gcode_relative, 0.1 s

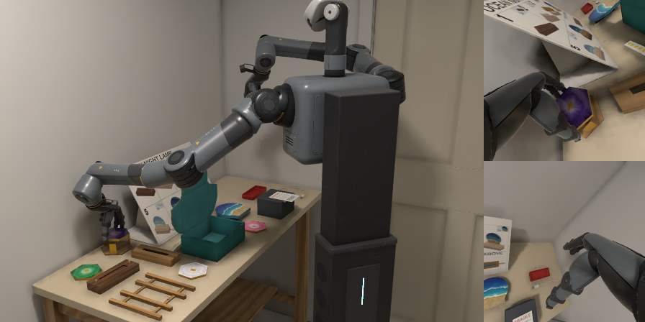R 532 101 432, 0 0 -100, 100 0 0, 96, tips 17 -13 122, 29 106 123, 6 107 125, -13 40 67. L 325 680 66, 4 2 -100, -87 49 -2, 82, tips 16 5 123, 28 -95 125, 6 -92 124, -14 -43 56. Base. Camera -1236 676 762, 92 -27 -29, -29 -96 -2

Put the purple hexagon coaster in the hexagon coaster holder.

T2 G91 G1 X0.9 Y-0.5 Z-0.5 A0.0 B0.0 C0.0 S67.3
T2 M100 (thumb) -1.4 1.0 0.1
